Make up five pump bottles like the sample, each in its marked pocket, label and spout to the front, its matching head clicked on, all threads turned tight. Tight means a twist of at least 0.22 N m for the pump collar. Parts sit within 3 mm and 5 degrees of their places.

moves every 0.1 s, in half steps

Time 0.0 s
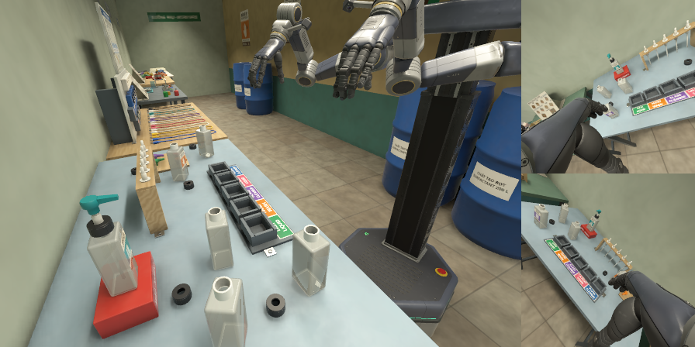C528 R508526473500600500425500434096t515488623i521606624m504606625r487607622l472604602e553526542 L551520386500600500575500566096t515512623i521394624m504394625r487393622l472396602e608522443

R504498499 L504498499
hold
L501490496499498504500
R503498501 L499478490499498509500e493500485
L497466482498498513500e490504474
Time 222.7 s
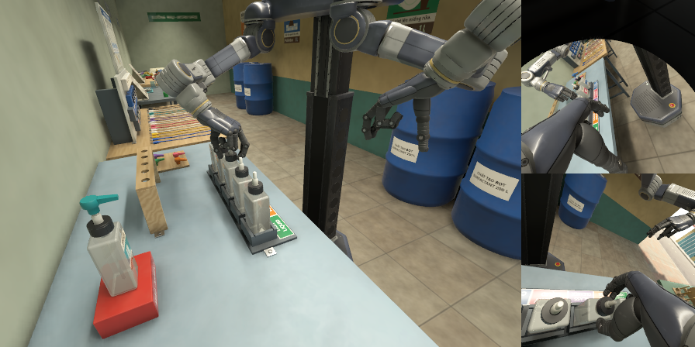C528 R477564406500600500600500496040t514519624i524574625m506574625r490540565l479539560e445519481 L570544369501600500562500421094t515508624i524399625m506399625r490460566l479461560e626514404

R503496503499426498500r500500501
R501498504498452501500t501504500i500495500m500496500
R499500504499474503500 L499498504
R497500505501490502500t500504500i500495500m500496500
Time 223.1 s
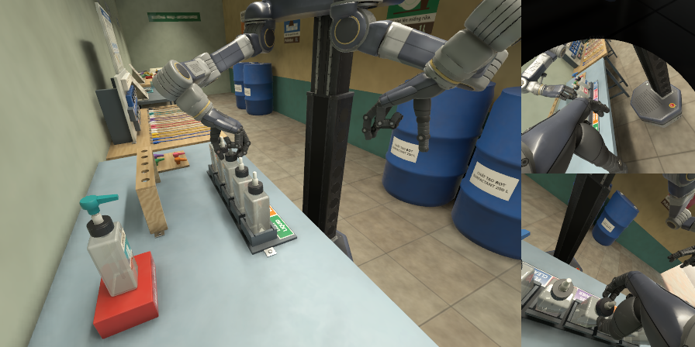C528 R477564406500600500596500526034t515522624i524570625m506572625r490540566l479539560e452513471 L570544369501600500562500421094t515508624i524399625m506399625r490460566l479461560e626514404

Rt500503500i500497500m500496500
Rt500501500i500501500m500499500
Rt500504500i500498500m500498500r500500499l500500499
Rt501511498i499495499m500496499r500500497l500500497
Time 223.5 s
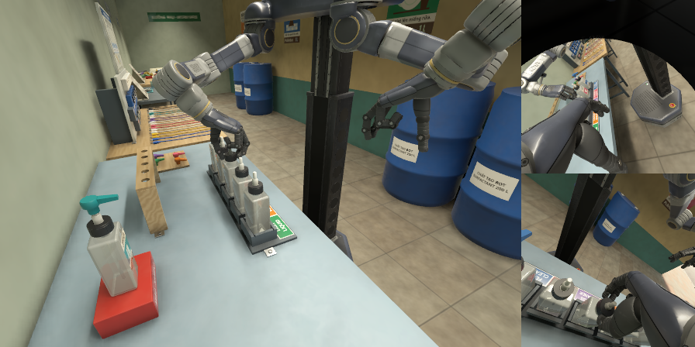C528 R477564406500600500596500527029t515525624i524568625m506569625r490540565l479539559e452513470 L570544369501600500562500421094t515508624i524399625m506399625r490460566l479461560e626514404

R501498504500512500500t501516496i499492498m500493498l501500497
R501498504500532500500m500493497r500500497e477512528
R499500504498560501500t501515496i499491498m500491497r500500497l501501497
R499500504498586501500t502514496
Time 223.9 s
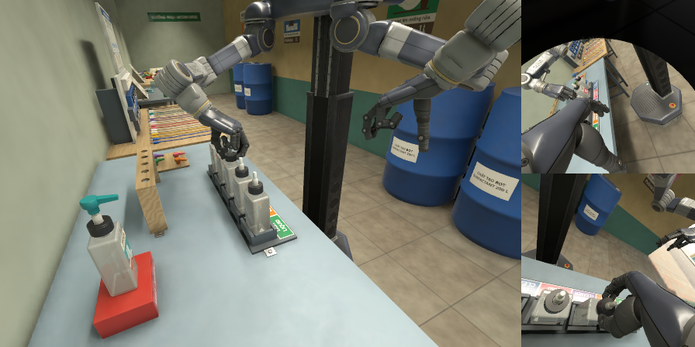C528 R477564406499600500600501495026t514527624i524567625m507569625r490540561l479540555e447516477 L570544369500600500562500421094t515508624i524399625m506399625r490460566l479461560e626514404

R499500504500602500500t502514497r500500497l500500498e457544591
R501500504500606500500t502513497i499493499m499492498r500501497l500500498
R501500502500604500500t502513497i499494499l500500498
R503500501498602501500t502511498i499495499m500494499r500501498l500501498e496542560
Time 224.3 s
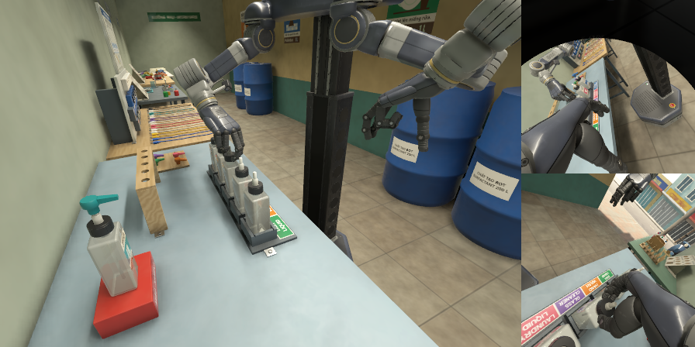C528 R477564406499600501568501426027t514526624i524566625m506568625r490541558l479540553e440525495 L570544369500600500562500421094t515508624i524399625m506399625r490460566l479461560e626514404

R501502504498600501500t502508498i500496499m500496499r500501498e509546543
R501500504500598500500t502507499i500497499l500501499
R501500502500598500500t502504499i500498499m500497499r499502499
R501502502500602500500r499501501l500500501
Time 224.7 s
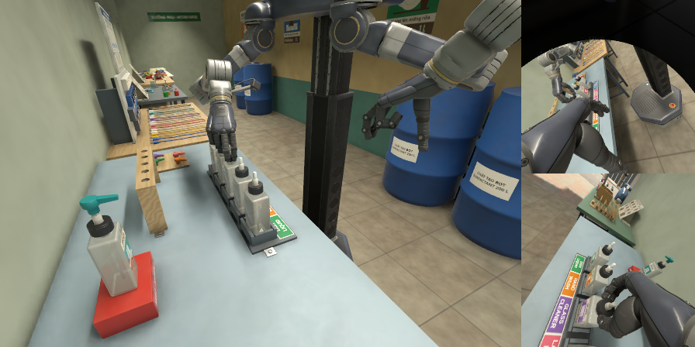C528 R477564406500600500501500400028t515525624i524566625m506568625r490542557l478541552e442533500 L570544369501600500562500421094t515508624i524399625m506399625r490460566l479461560e626514403

R501502502500606500500
R501500502501608502500t501508499i499497500m500496499
R501502502501608502500t502512497i499495499m499494498l501500500e545494421
R501502502503608501500t502513497r500501499l500501499
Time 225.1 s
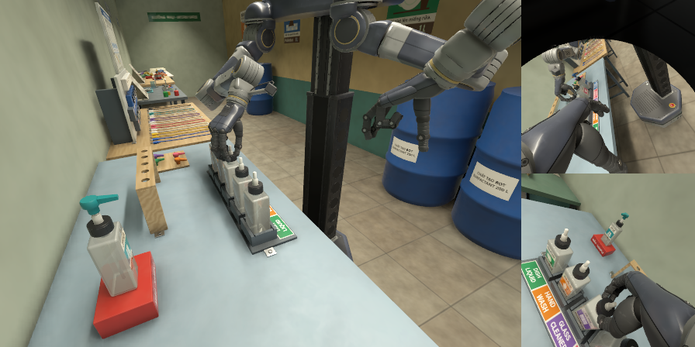C528 R477564405501600499429500430027t515526624i524566625m506568625r490542558l478541553e451537489 L570544369501600500562500421094t515508624i524399625m506399625r490460566l479461560e626514403

R501500502503598501500t502510498r500501498e555484420
R501500504503578501500t501509498i499496499m500495499l500501499
R501500504501554502500t501505499i500497499m500497499
R501500504501530502500t500501500i500499500m500499500r500500501
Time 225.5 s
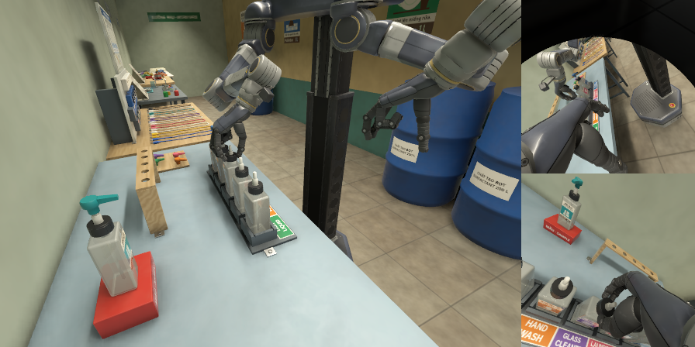C528 R477564405500600499403500474028t515525624i524567625m506569625r490543556l478542552e461535477 L570544369501600500562500421094t515508624i524399625m506399625r490460566l479461560e626514404

R499500504502504499500t500499500i500501500m500501500l500499501
R499500504502476499500t500498500i500503500m500503500
R501500504500446500500t500497500i500504500m500504500e463502535
R501500504500418500500t500495500i500506500m500505500r500499501l501500501
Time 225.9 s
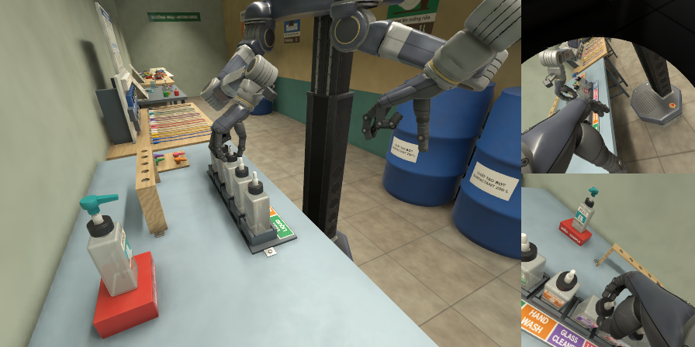C528 R477565405500600500413500450034t515522624i524570625m506572625r490543558l478541553e458535479 L570544369500600500562500421094t515508624i524399625m506399625r490460566l479461560e626514404

R499498504500402500500t500496500m500503500r500500502l501498503
R499498504499394498500r500497504l501499502e442500577
R501500504499392498500r500499503
R501498502497394499500i500501500l500500502e454482560
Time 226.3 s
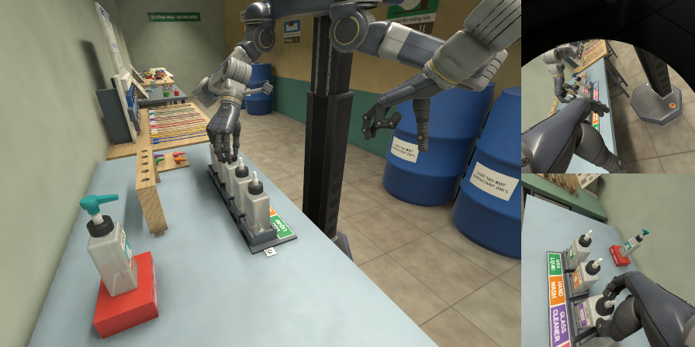C528 R477565406500600501474501403040t515519624i524574625m506574625r490541561l478540555e446535495 L570544369500600500562500421094t515508624i524399625m506399625r490460566l479461560e626514403

R501496502497396499500r500500502
R499498503499402498500r500500502
R498498501499406498500r500500502l501500502
R498496501499406498500r500500502
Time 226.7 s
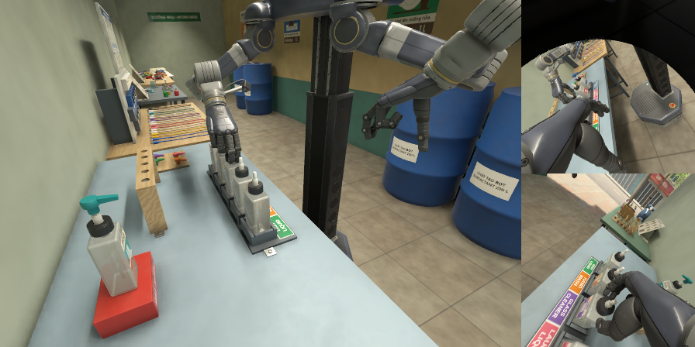C528 R477565406499600501545501411041t515519624i524575625m506574625r490541564l478540557e440529500 L570544369501600500562500421094t515508624i524399625m506399625r490460566l479461560e626514403

R501496502499406498500r500500502
R501496502499402498500l500500502
R501498502499396498500r500499501
R501498502499394498500r500499501e529454411
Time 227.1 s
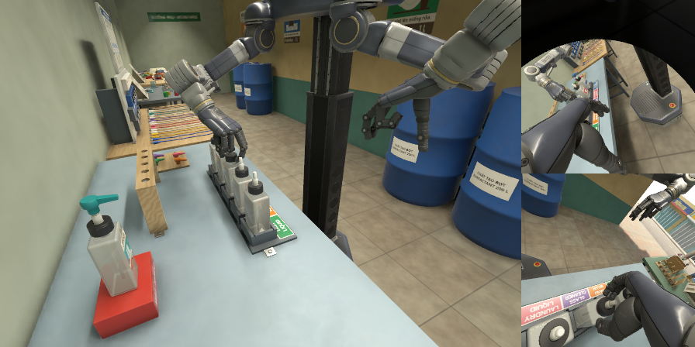C528 R477565406500600501594501466041t515519624i524575625m506574625r490540566l478539559e442523489 L570544369501600500562500421094t515508624i524399625m506399625r490460566l479461560e626514403

R503498501499396498500
R503498501497414499500
R501498504497436499500t500503500i500497500m500497500
R499498504500462500500t500505500i500495500m500495500
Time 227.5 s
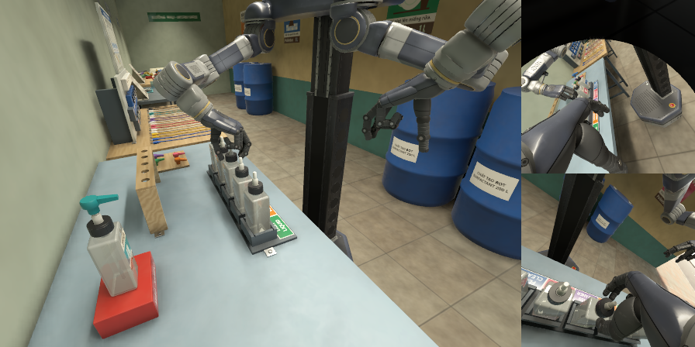C528 R477564406501600500597499523038t515520624i524573625m506573625r490540566l478539560e450515473 L570544369501600500562500421094t515508624i524399625m506399625r490460566l479461560e626514404

R499498504501482502500t500505500i500495500m500495500
Rt500504500i500495500m500496500
Rt500501500i500499500m500499500
R501500502500500500500t501507498i499497499m500496498r500500499l501500499
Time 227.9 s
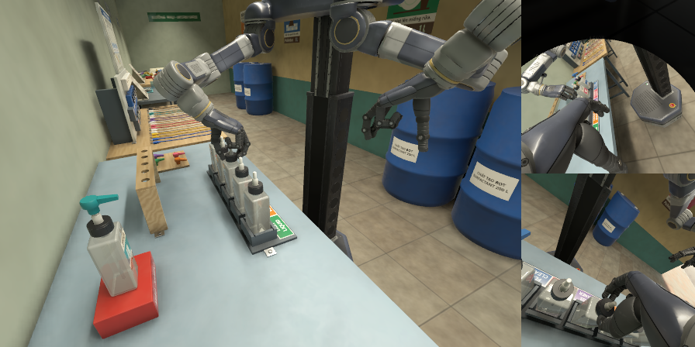C528 R477564406500600500596500527030t515524624i524568625m506569625r490540566l478539560e452513470 L570544369501600500562500421094t515508624i524399625m506399625r490460566l479461560e626514404

R501500502t501514497i499495499m500494498r500500497l501500497
Rt501516496i499493498m500492497
R501498504500502500500r500500497l501500497
R501498504500520500500t501515496i499492498m500491497r500500497l501500498
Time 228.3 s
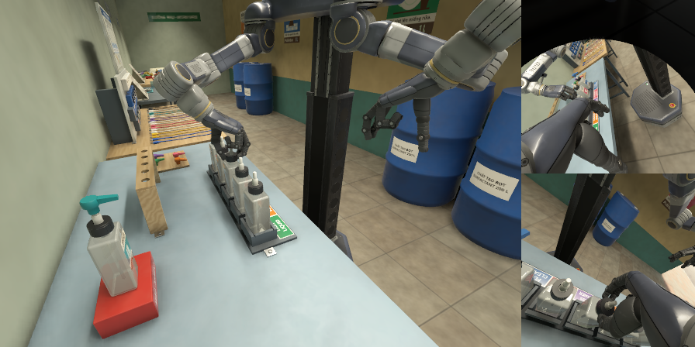C528 R477564406500600501597500525027t515526624i524567625m506568625r490540562l479540556e452513470 L570544369501600500562500421094t515508624i524399625m506399625r490460566l479461560e626514404

R501500502500544500500l500500498e470516539
R499500503498570501500r500500497l500500498
R499500504498592501500
R499500504500604500500i499494499r500501497l500501498e461546592
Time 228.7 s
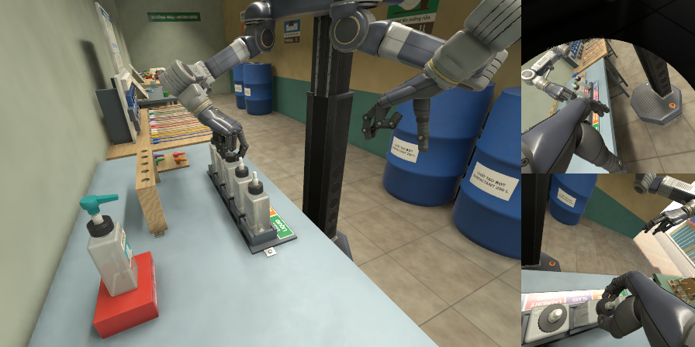C528 R477565406499600500595501469027t515526624i524567625m506568625r490540559l479540554e444520483 L570544369501600500562500421094t515508624i524399625m506399625r490460566l479461560e626514404

R501500502500606500500
R501500502500604500500t502514497m500492498l500501498
R501500504500600500500t502513497r500501499l500501498e502544554
R501500504500598500500t502512497i499495499m500493498
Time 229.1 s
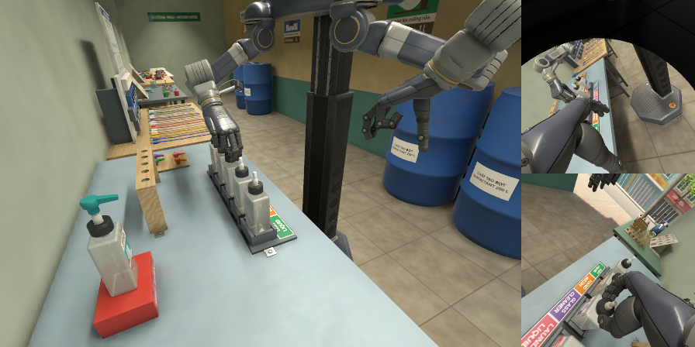C528 R477565406500600501547501412027t515526624i524567625m506568625r490541557l478541551e440529499 L570544369500600500562500421094t515508624i524399625m506399625r490460566l479461560e626514404

R501500502500600500500t502510498i499496499r500501499
R499500503500602500500t501509498m499494498r499501499
R499502503500604500500r499501499
R499502503501606502500t501509498i500497499r500502499
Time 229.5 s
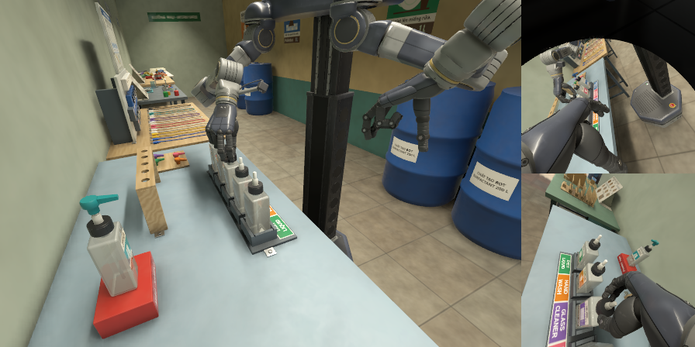C528 R477565406501600500473500404027t515526624i523567625m506568625r490542556l478542551e445535498 L570544369501600500562500421094t515508624i524399625m506399625r490460566l479461560e626514404

R499500503501606502500
R499502503501608502500i500496499e544492419
R499502503503608501500
R499500503503592501500t502510498
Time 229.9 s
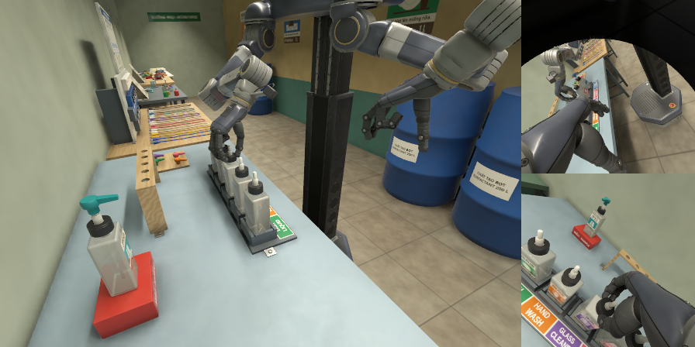C528 R477565405501600499418500443027t515526624i524567625m506568625r490543556l478542551e455536483 L570544369501600500562500421094t515508624i524399625m506399625r490460566l479461560e626514403

R501500504503570501500i499496499e544488447
R502500506503544501500t501504499i499498499m500498499
R501500504501522502500t500499500i500501500m500501500
R499500504500492500500t500498500i500502500m500502500
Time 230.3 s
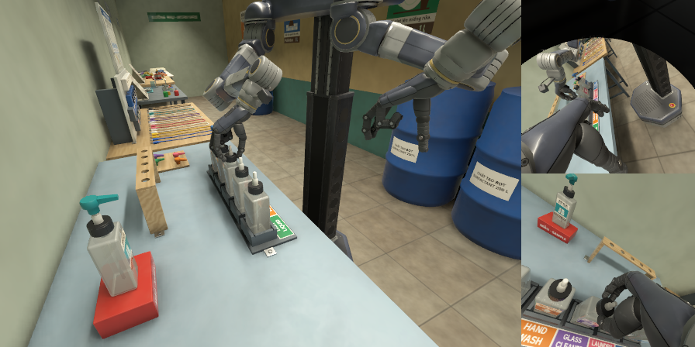C528 R477565405500600500403500476030t515524624i524568625m506569625r490543556l478542551e462534476 L570544369501600500562500421094t515508624i524399625m506399625r490460566l479461560e626514404

R499500504500464500500t500497500i500503500m500503500
R499500504502434499500t500496500i500504500m500504500
R501498502500410500500t500496500i500505500r500499502l500499501e444502561
R501498502500398500500m500503500r500498506l501498505
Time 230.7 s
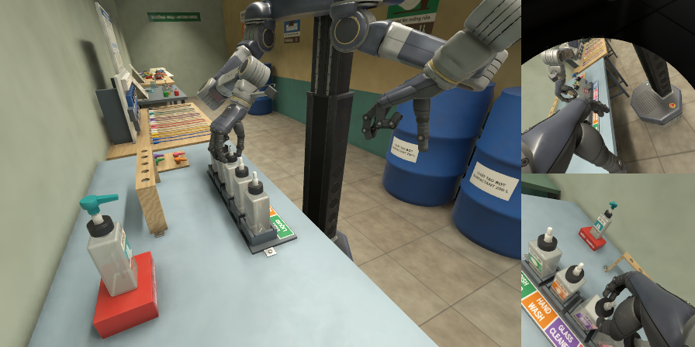C528 R477565405500600500430500429038t515520624i524573625m506573625r490543557l478541552e454535485 L570544369500600500562500421094t515508624i524399625m506399625r490460566l479461560e626514404

R501498504500394500500r500498504l500499504e444494576
R501498504499392498500m501501500r500497504l500499503
R501498502499394498500r500498504l500500502
R501498502497398499500e465472534
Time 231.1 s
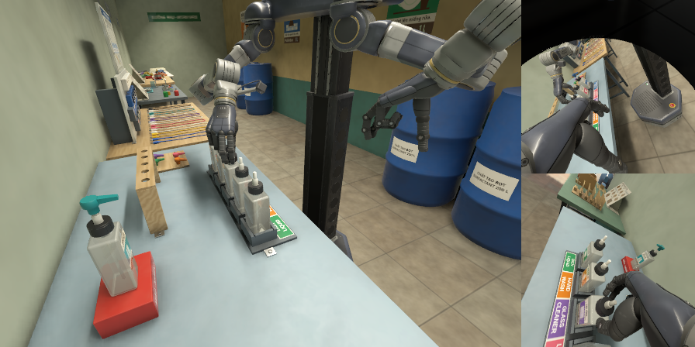C528 R477565406499600501492501400040t515519624i524574625m506575625r490539562l478539556e443533499 L570544369501600500562500421094t515508624i524399625m506399625r490460566l479461560e626514404

R501498502497404499500l501500502
R498498501499406498500r500500502
R500496500499406498500l500500502
R501496502499404498500r500501501
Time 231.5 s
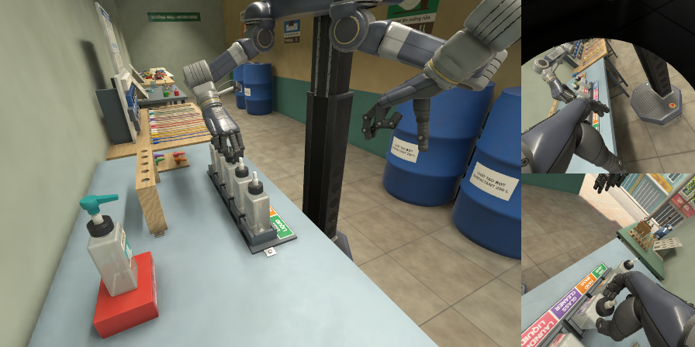C528 R477565406499600501566501425040t515519624i524574625m507575625r490539565l479540558e439527498 L570544369501600500562500421094t515508624i524399625m506399625r490460566l479461560e626514404

R501498502499400498500
R501498502499396498500l500500501
R501498502499394498500
R503498501499402498500
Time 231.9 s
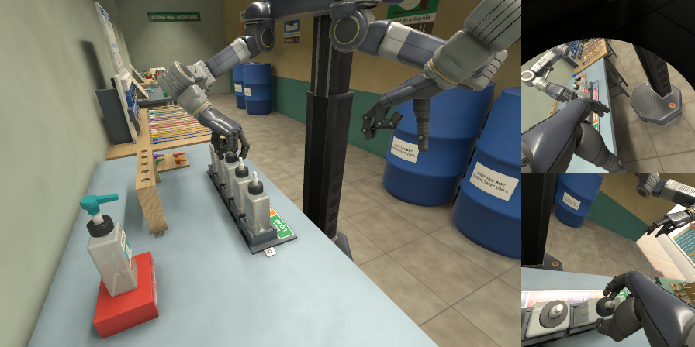C528 R477565405500600500600500492040t515519624i524574625m507575625r490540566l478540559e445520482 L570544369501600500562500421094t515508624i524399625m506399625r490460566l479461560e626514404

R503496503500422500500e541454424
R501496504500446500500t500505500i500496500m500496500
R499498504498470501500
R499500504498488501500m500496500
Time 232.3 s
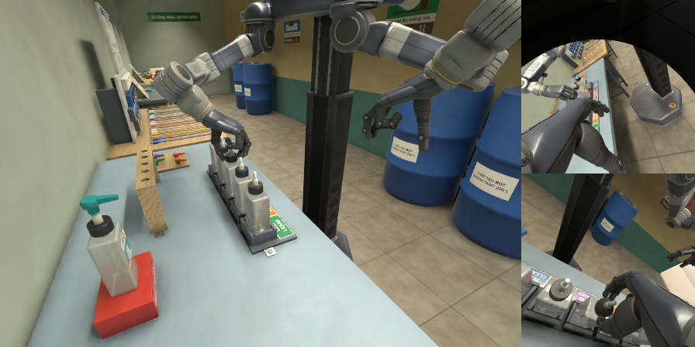C528 R477565405501600500596499527033t515523624i524570625m507571625r490540566l478540559e451513471 L570544369500600500562500421094t515508624i524399625m506399625r490460566l479461560e626514404

R499500504501496502500t500504500i500496500m500496500
Ri499500500m500499500
Rt501509498i499497500m500496499r500500498l501500498
Rt501515496i499494499m499494498r500500497
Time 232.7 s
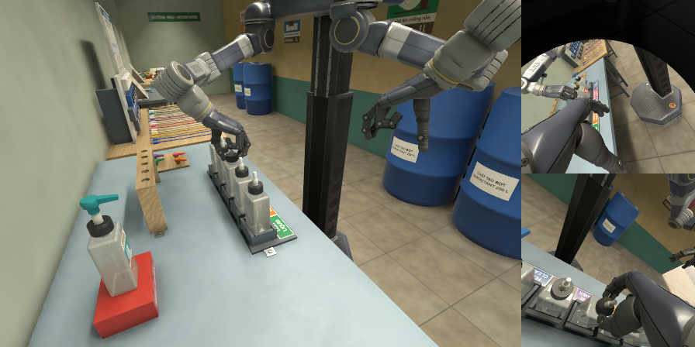C528 R477565406500600500596500528028t515526624i523569625m507570625r490540564l479540558e452513470 L570544369501600500562500421094t515508624i524399625m506399625r490460566l479461560e626514404

Rt501515496i499493498m499493497l501500497
Rt501515496i499491498m500491497r500500497
Rr500500497l500500498
Rl500500498
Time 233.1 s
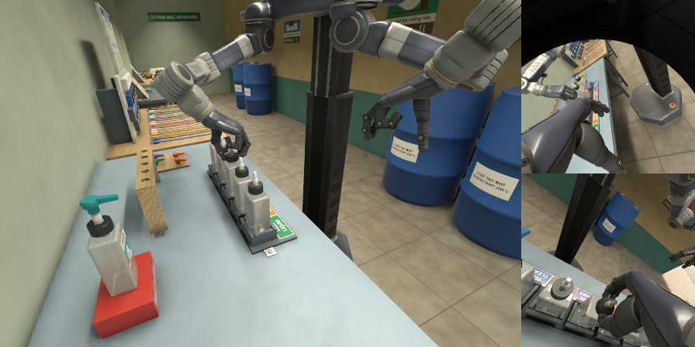C528 R477565406500600500596500528027t515527624i523568625m506569625r491540561l479540556e452513470 L570544369501600500562500421094t515508624i524399625m506399625r490460566l479461560e626514404

R501500502500516500500r500500497l500500498
R499500503500538500500
R499500503498566501500i499493498r499501497l500501498
R499500503498590501500e453542584
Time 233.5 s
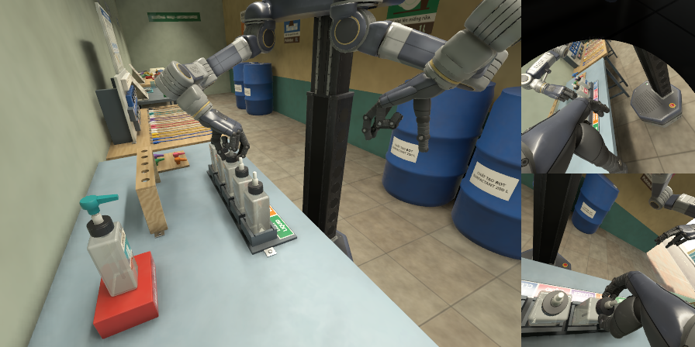C528 R477565405499600500600501491027t514527624i524568625m507568625r490540558l479540553e447517477 L570544369500600500562500421094t515508624i524399625m506399625r490460566l479461560e626514404

R499500503500604500500
R501500502500606500500t502514496m499493498r500501499l500501498e468536585
R501500502498604501500
R501500502499600498500e497542558
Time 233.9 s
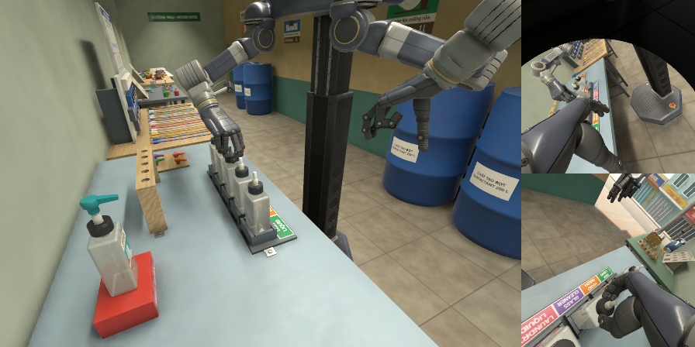C528 R477565405499600500572501430027t514527624i524568625m506568625r490541557l478541551e439525495 L570544369500600500562500421094t515508624i524399625m506399625r490460566l479461560e626514404

R499500503499598498500t503515496r500502499
R499500503500598500500e516534518
R499500503501598502500
R501500502500600500500
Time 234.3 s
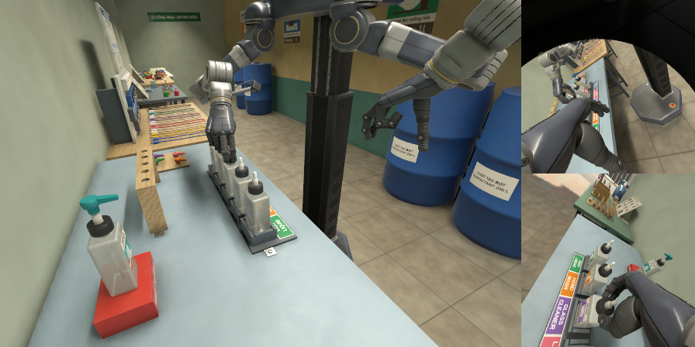C528 R477565405500600500498500400027t514527624i524568625m506568625r490543556l478542551e443533500 L570544369501600500562500421094t515508624i524399625m506399625r490460566l479461560e626514403

R499500503501602502500
R499500503501604502500
R499502503501608502500e541494424
R497500505501610502500
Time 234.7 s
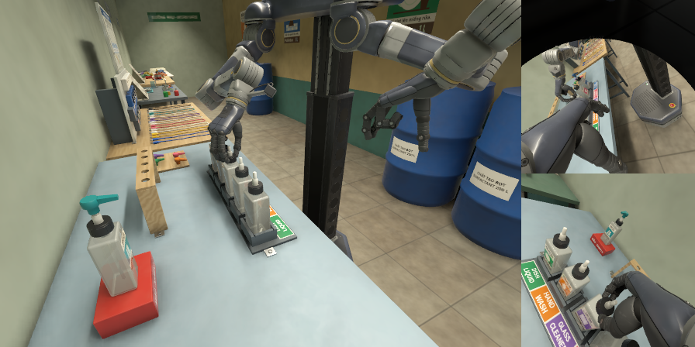C528 R476565405501600499428500431027t514527624i524568625m506568625r490543556l478542551e451536489 L570544369501600500562500421094t515508624i524399625m506399625r490460566l479461560e626514403

R497500505503598501500e553486421
R501500504503576501500
R499500504503552501500t501508498i499496499m500496499
R499500504503528501500t500501500i500499500m500499500
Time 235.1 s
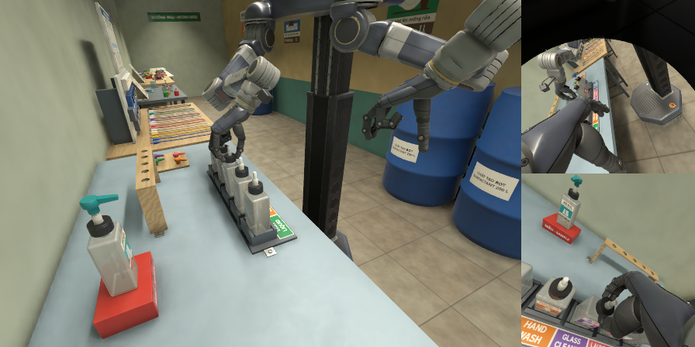C528 R476565405500600500403500474027t514526624i524568625m506568625r490543556l478542551e461535477 L570544369501600500562500421094t515508624i524399625m506399625r490460566l479461560e626514403

R499500504501502502500t500499500i500501500m500501500
R501500504500474500500t500498500i500503500m500503500
R501500504500444500500t500497500i500504500m500504500e462502539
R501500502500416500500t500497500i500504500m500504500
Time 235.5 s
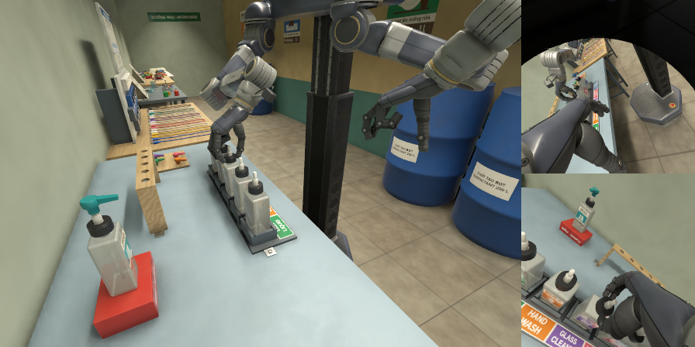C528 R476565405500600500414500449034t514523624i524571625m506572625r490543556l478542551e457535480 L570544369500600500562500421094t515508624i524399625m506399625r490460566l479461560e626514404

R499500503500398500500i500502500m500502500
R501500504500392500500e442498577
R503498503499392498500
R503496501499394498500t500499500r500499501l500500501
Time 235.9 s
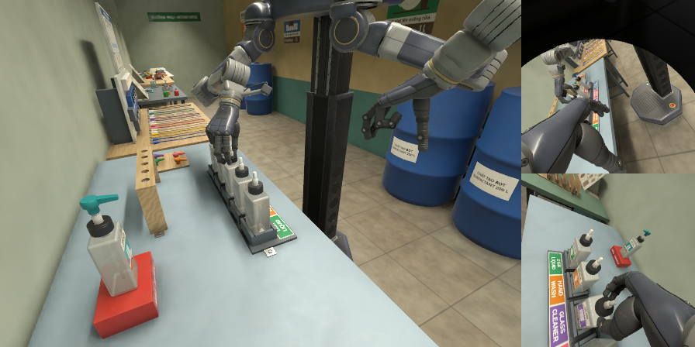C528 R477566406500600501477501403037t514521624i524573625m506573625r490543556l478542551e445535496 L570544369500600500562500421094t515508624i524399625m506399625r490460566l479461560e626514404

R501496502499398498500t501498500i500501500m500501500r500498504l500499504e462472539
R501498502499402498500r500499503l500499503
R500498500497406499500r500499506l501498505
R500496500497408499500l500500503
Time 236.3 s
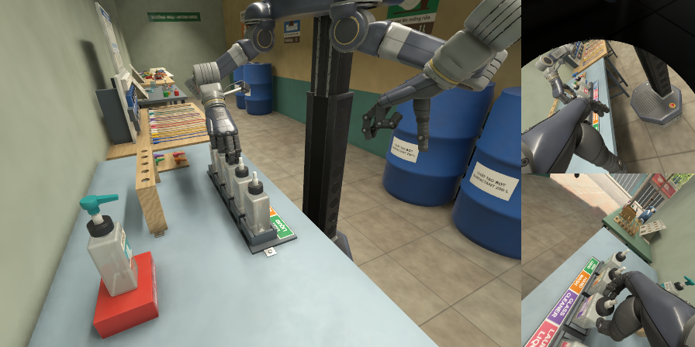C528 R477566405499600501547501412039t515520624i524574625m506574625r490541561l478540556e439529500 L570544369501600500562500421094t515508624i524399625m506399625r490460566l479461560e626514403

R501496502499406498500i500501500l500500503
R501498504501402497500r500500502l500500502
R501498502499396498500r500500502
R501498502499392498500e533454410
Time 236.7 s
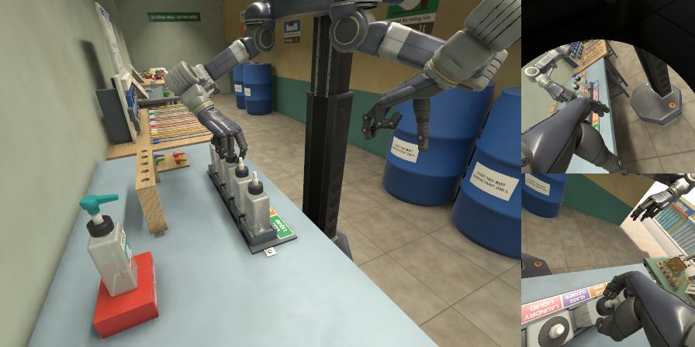C528 R477566406500600501595501467040t515520624i524575625m506574625r490541565l478540558e442523488 L570544369501600500562500421094t515508624i524399625m506399625r490460566l479461560e626514403

R503498503499396498500r500500502l501500501
R501496504497416499500r500499501
R501496502498438501500t500503500i500497500m500496500l501499501
R499498503501464502500t500504500
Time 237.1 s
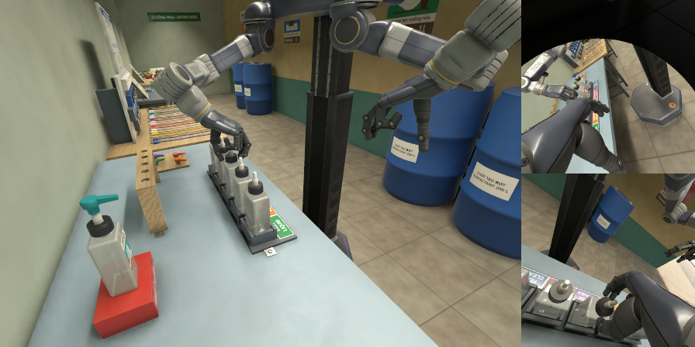C528 R477565405500600500597500524037t515521624i524573625m506572625r490540566l479539559e450514472 L570544369501600500562500421094t515508624i524399625m506399625r490460566l479461560e626514404

R499500504501484502500i500496500m501496500
R499500504500494500500t500503500i500497500m501496500
Rt500503500i500497500m500497500
Rt500501500i500501500m500499500
Rt500506499i500499500m500498499r500501498l500501499
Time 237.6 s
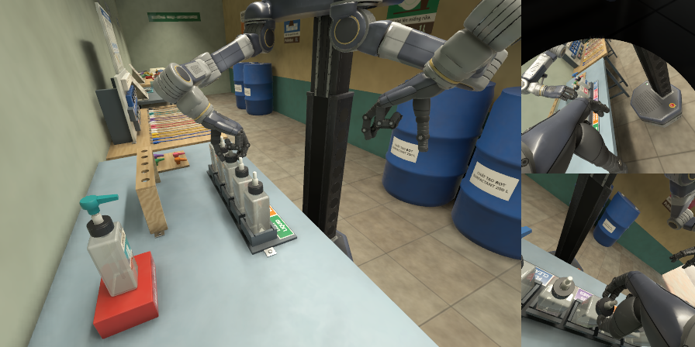C528 R477565406500600500596499528030t515524624i524569625m506569625r490540566l479539559e452513470 L570544369501600500562500421094t515508624i524399625m506399625r490460566l479461560e626514404

R501500502498504501500r500500497l500500497
R501500504500522500500t500506499i500497500m500496499r500500497
R499498504500546500500t500506499i499497500m500495499r500500497l501500497e467518542
R499500503501574502500t501508498i499496499m499494498r500500497
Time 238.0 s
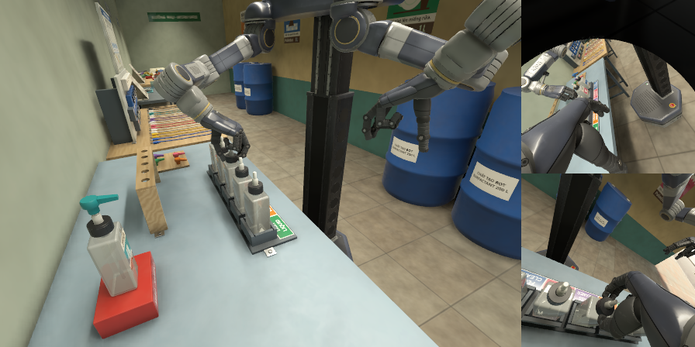C528 R477565405500600500599500511028t514526624i524569625m507569625r490540562l479539556e449515474 L570544369500600500562500421094t515508624i524399625m506399625r490460566l479461560e626514404

R499500504500596500500t502510498i499496499m499494498r500500497l501501498
R499500504498606501500t503512497i500495499m500493498r500500497l500500498e458544595
R499500503498606501500t503513497m500493498l500500498
R501500502500600500500t503515496i499494498m500492497r500501497l500500498
